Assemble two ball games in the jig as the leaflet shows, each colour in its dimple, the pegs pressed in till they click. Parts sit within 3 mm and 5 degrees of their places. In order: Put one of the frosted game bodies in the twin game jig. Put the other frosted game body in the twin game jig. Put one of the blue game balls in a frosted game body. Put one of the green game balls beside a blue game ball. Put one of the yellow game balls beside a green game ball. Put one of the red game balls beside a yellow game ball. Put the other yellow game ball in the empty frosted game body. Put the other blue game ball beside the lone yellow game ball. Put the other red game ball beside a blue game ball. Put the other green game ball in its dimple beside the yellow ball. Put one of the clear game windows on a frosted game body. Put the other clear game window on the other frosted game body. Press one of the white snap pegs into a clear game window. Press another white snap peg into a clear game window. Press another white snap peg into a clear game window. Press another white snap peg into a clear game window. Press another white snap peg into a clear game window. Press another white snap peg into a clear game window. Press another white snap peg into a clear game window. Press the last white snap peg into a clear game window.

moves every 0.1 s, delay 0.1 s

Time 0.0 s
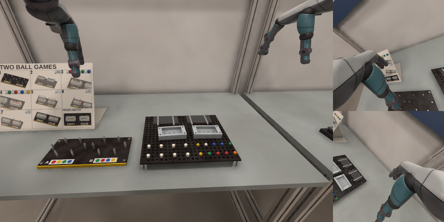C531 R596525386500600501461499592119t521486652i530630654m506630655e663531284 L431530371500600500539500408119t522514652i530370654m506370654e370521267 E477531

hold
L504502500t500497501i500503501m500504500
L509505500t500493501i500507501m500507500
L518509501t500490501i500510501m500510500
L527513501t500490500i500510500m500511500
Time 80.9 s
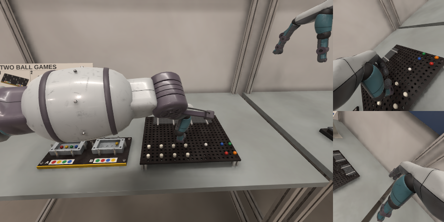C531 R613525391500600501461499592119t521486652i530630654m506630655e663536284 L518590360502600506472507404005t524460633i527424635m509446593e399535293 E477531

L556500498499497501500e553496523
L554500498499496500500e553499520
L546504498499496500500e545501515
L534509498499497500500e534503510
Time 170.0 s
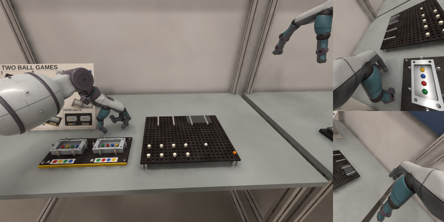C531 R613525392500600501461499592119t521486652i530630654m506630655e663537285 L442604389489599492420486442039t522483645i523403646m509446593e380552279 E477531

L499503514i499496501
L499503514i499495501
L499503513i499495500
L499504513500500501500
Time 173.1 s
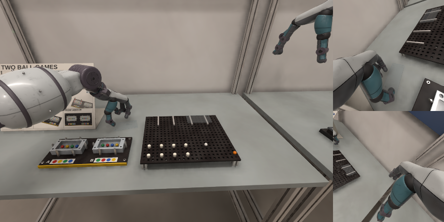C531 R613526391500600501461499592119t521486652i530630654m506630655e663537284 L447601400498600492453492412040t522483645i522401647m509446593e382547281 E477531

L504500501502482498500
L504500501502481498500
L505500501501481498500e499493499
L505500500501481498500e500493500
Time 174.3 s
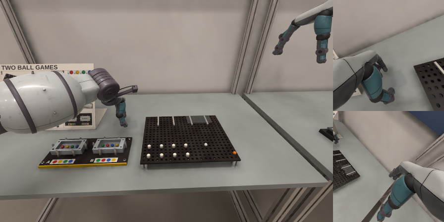C531 R613526392500600501461499592119t521486652i530630654m506630655e663537285 L451602401511599501528497404040t522483645i522401647m509446593e383543282 E477531

L500501500
hold
hold
hold
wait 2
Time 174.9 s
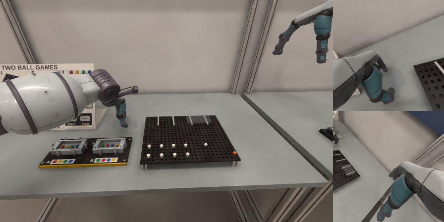C531 R613526392500600501461499592119t521486652i530630654m506630655e663537285 L452602401511599501528497404040t522483645i522401647m509446593e383544282 E477531

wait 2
L501503500t501498497i501502497
L502506500t501497497i500501500
L502509499t501496500i501504500m500500499
L501511500t501499496i501502495m500500501
L501511500t500499500i500502499m500500499e501502501
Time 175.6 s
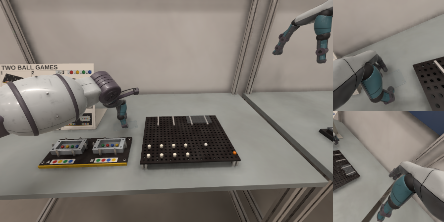C531 R613526392500600501461499592119t521486652i530630654m506630655e663537285 L452605401511599500528497404035t523480643i523404646m509446592e383546282 E477531

L501510500t500496499i500504499m500500497
L501506500t500501500i500499500m499500500
L501505499t500498498i500502498m500501500
Lt501496498i501505498m500500497
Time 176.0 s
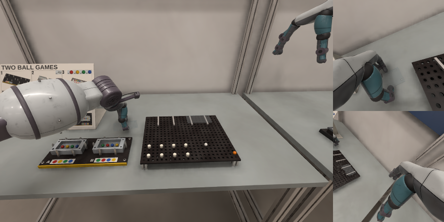C531 R613526392500600501461499592119t521486652i530630654m506630655e663537285 L452608401511599501528498404031t523478642i523406643m508446591e383546282 E477531

Lt501493498i501507498m501500496
L500503500t501495499m500500496
Lt500500499i500500499m500500496
Lm500500496
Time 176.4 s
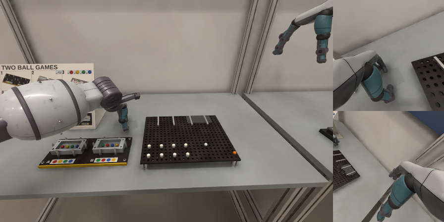C531 R613526392500600501461499592119t521486652i530630654m506630655e663537285 L453608401511599501528498404028t523476640i524409641m509446588e383546282 E477531

L500504500t500499499m500500497
L500505500t500498499i500501499
L500505500t500498499m500499500
Lm500500501
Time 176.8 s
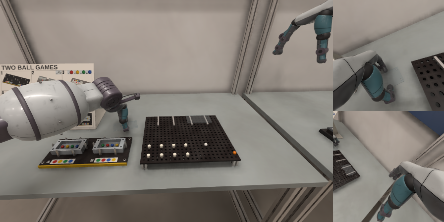C531 R613526392500600501461499592119t521486652i530630654m506630655e663537285 L453609401511599501528498404029t523477639i524408639m509446584e383546282 E477531

L500505501
hold
L500505500
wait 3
L500502500
L500500500
L500496500
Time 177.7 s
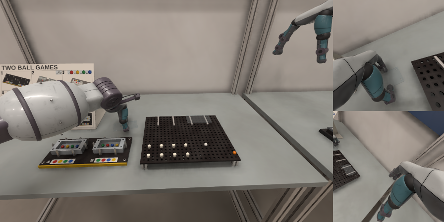C531 R613526392500600501461499592119t521486652i530630654m506630655e663537285 L453609401511599501528498404030t524477638i524408639m509446585e383547282 E477531

L500492500
L500490500t500498499i500502499m500500501
L500491500t500497499m500499500
L500494500i500503499m500499499
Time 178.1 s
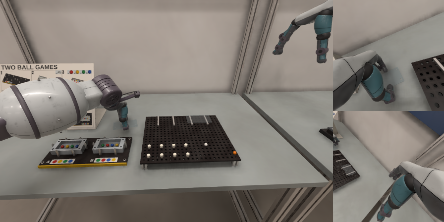C531 R613526392500600501461499592119t521486652i530630654m506630655e663537284 L453606401511599501528497404029t523476638i524408639m509446585e383545282 E477531

Lt500496499m500500498
Lt501495498i501505498m500500497
Lm500500497
L500499500t500494498i501506498m500499497
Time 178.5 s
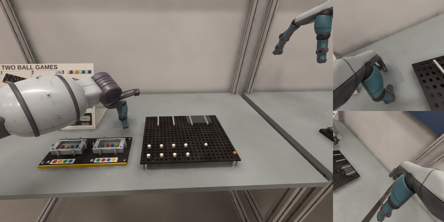C531 R613526392500600501461499592119t521486652i530630654m506630655e663537284 L453605401511599501528497404030t523476638i524408639m509445583e383545282 E477531

L500493500
L500487500m500500498
L500481500e499487499
L500479500
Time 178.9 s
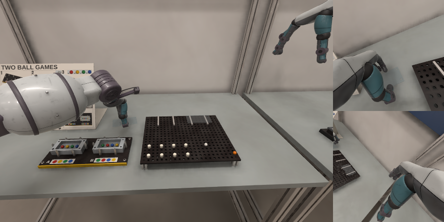C531 R613526392500600501461499592119t521486652i530630654m506630655e663537284 L453602401511599501528498404030t524477637i524408638m509444580e383544282 E477531

L500477501
L500480499
L498482490
L496485478
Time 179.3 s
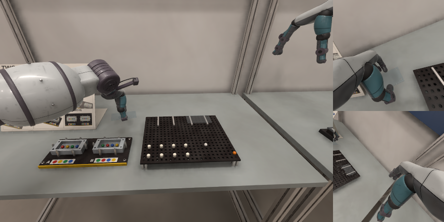C531 R613526392500600501461499592119t521486652i530630654m506630655e663537285 L453593401511599501528497404030t523477637i524408638m509445579e383539282 E477531

L495491464e477490479
L494496455500501500500
L493499451499504500500
L493501451499508500500
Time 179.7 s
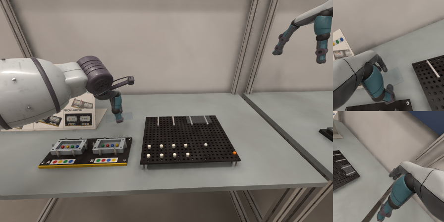C531 R613526392500600501461499592119t521486652i530630654m506630655e663538285 L451589388511599502527498404030t523477637i524408638m509445579e374536274 E477531

L493502452499510500500e470501465
L494504454498511500500e474500468
L496509464498511499500e480504473
L497515477499510499500
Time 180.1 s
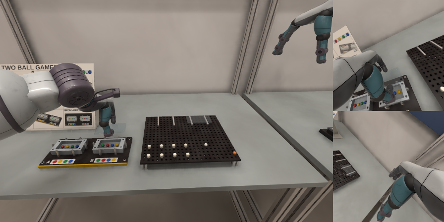C531 R613526392500600501461499592119t521486652i530630654m506630655e663537285 L448590368510599500515499401030t523477637i524408638m509445579e362536260 E477531

L498516490499506499500
L500517497
L501510501499501500500
L500506500
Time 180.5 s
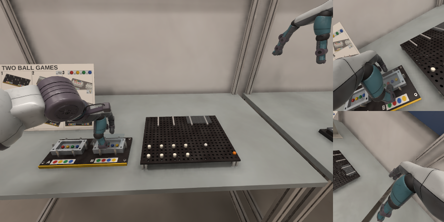C531 R613526392500600501461499592119t521486652i530630654m506630655e663538285 L447597361511599498506497400030t523477637i524408638m509445579e358541255 E477531

hold
hold
L500500500
hold
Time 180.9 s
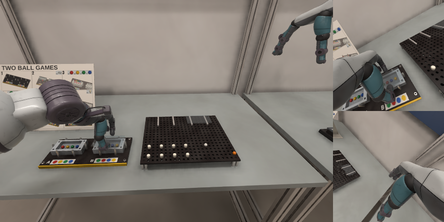C531 R613526392500600501461499592119t521486652i530630654m506630655e663538285 L447598361511599498505497400030t523477637i524408638m509445579e358541255 E477531

hold
L501501500502500499500
L501503500503499498500
L500506499503499498500
L500507500
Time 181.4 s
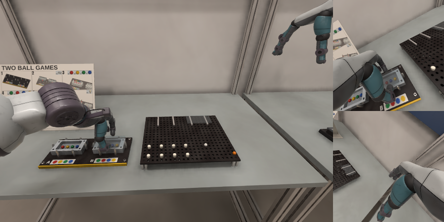C531 R613526392500600501461499592119t521486652i530630654m506630655e663538285 L447598362513599500506500400030t523477637i524408638m509445579e358543254 E477531

L500506500
L500504500
L500502500
hold
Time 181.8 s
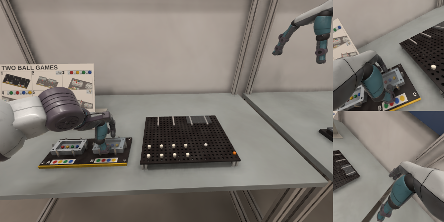C531 R613526392500600501461499592119t521486652i530630654m506630655e663538285 L447601362513599501506501400030t523477637i524408638m509445579e357545253 E477531

L500501500
hold
Lt501495499i501505499
Lt500498500i500502500
L500499500t500500501i500500501
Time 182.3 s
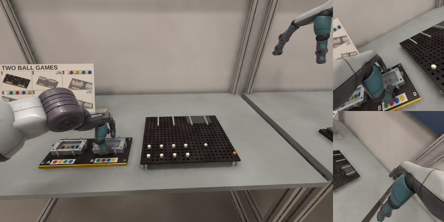C531 R613526392500600501461499592119t521486652i530630654m506630655e663538285 L447601362513599501506501400030t523477637i524408638m509445579e357545253 E477531

Lt499501502i499499502
Li499498502
Lt499503504i499497504m500500502
Lt499504506i499496506
Lt499503505
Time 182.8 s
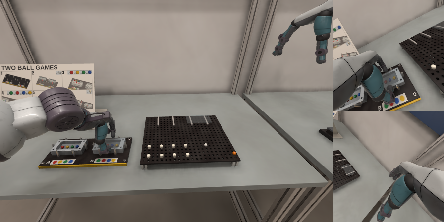C531 R613526392500600501461499592119t521486652i530630654m506630655e663538285 L447601362513599501506501400033t522478640i523405642m509445579e357545253 E477531

hold
L500497500m500501505
L500492500t500501500i499499500m500500507e500492501
L502485501t501502500i500499500m500500508
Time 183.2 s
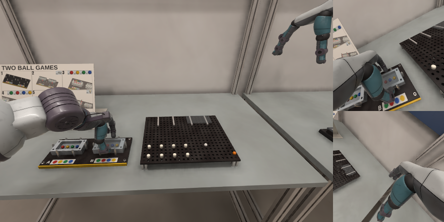C531 R613526392500600501461499592119t521486652i530630654m506630655e663538285 L447600362513599501506501400037t521481645i522402646m509445582e357544253 E477531

L505478502i500499500m500500506
L515476506t500501500m500500505
L531482513m500500503e518489526
L544489519e528490537
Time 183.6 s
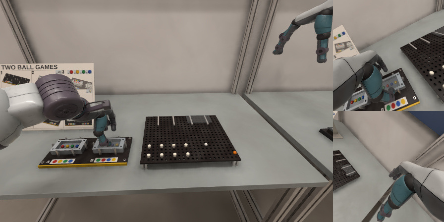C531 R613525391500600501461499592119t521486652i530630654m506630655e663537285 L450592363513599502506501400039t522483645i522401646m509446591e359539256 E477531

L550493521e534493541
L551497521500500501500e537496541
L551498521500501501500e539497540
L551498521e541497538
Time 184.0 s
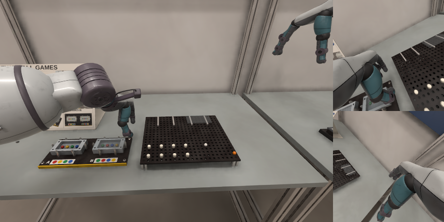C531 R613526392500600501461499592119t521486652i530630654m506630655e663537284 L469589371513599501506500400039t522483645i522401646m509445593e372537272 E477531

L551498521500500500500e540497534
L552497521500500500500e543497533
L552497521e546498532
L551497521e546499529
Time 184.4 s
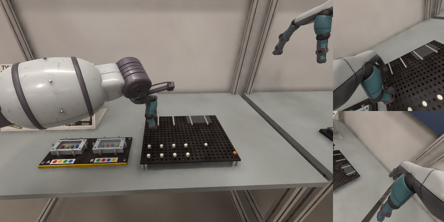C531 R613526392500600501461499592119t521486652i530630654m506630655e663537284 L491588379512599499505499400039t522483645i522401646m509445593e389535287 E477531

L551497521500500500500e547498526
L551497521e549496524
L551497521e550497522
L550498521501500501500e552499520
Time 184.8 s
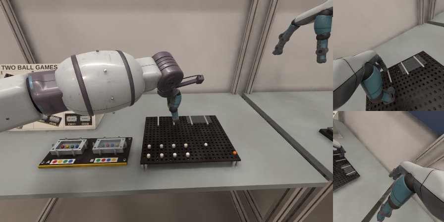C531 R613526392500600501461499592119t521486652i530630654m506630655e663537284 L512587388512599498505497400039t522483645i522401646m509445593e410534298 E477531

L550498521e551500516
L544500518501500500500e547500513
L533507513500500500500
L520511509
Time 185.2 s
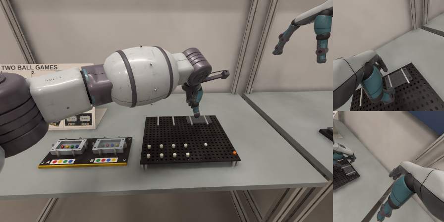C531 R613526392500600501461499592119t521486652i530630654m506630655e663537284 L533586396511599498505497400039t522483645i522401646m509445593e431534305 E477531

L508514504
L501512501
L499508500
L500504500
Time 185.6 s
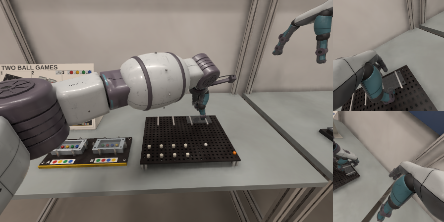C531 R613526392500600501461499592119t521486652i530630654m506630655e663537285 L538591398511599497505497400039t522483645i522401646m509445593e437537307 E477531

hold
L500501500
hold
hold
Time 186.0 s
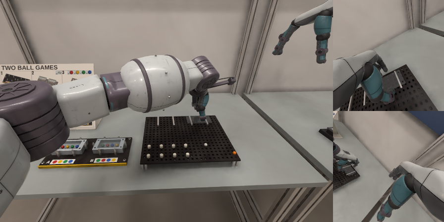C531 R613526392500600501461499592119t521486652i530630654m506630655e663537285 L538592399511599498505497400039t522483645i522401646m509445593e437538307 E477531

L500504500
L501509501500501500500
L501511501
L500509500
L500506500e498500499
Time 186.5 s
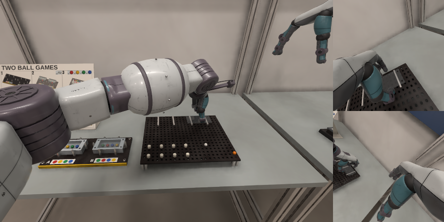C531 R613526392500600501461499592119t521486652i530630654m506630655e663537285 L538595399511599498504497400039t522483645i522401646m509445593e437540307 E477531

L500504500
L500502500
hold
hold
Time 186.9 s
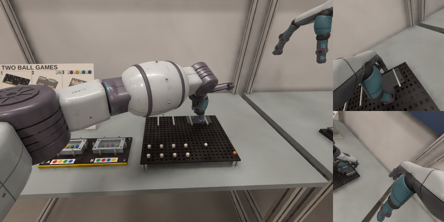C531 R613526392500600501461499592119t521486652i530630654m506630655e663537285 L538597399511599498504497400039t522483645i522401646m509445593e437540307 E477531

hold
L500503500t501497494i501503494
L500505500t502495492i502504492
L500506500t502496492i502504492
L500505500t501496493i501504494
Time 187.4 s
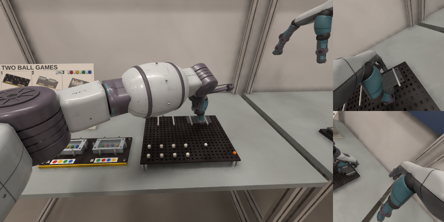C531 R613526392500600501461499592119t521486652i530630654m506630655e663537285 L538598399511599498504497400034t523479640i523405641m509445593e437541307 E477531

Lt501496496i501505497
Lt500500501i499500500
Lt499499502i500503500m500500499
L500500500t500496501i501506499m500501496
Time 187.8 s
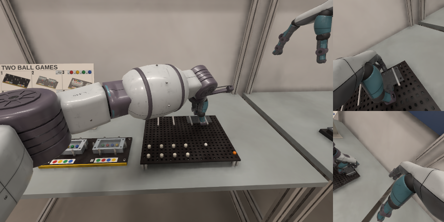C531 R613526392500600501461499592119t521486652i530630654m506630655e663537285 L538599399511599498504497400030t524477635i524407636m509445593e437541307 E477531

L500498500t500495500
L500495500t501494499i501506498m500500496
L500492500t501493498m500500496
L500491500t500492498i501507498m500500496
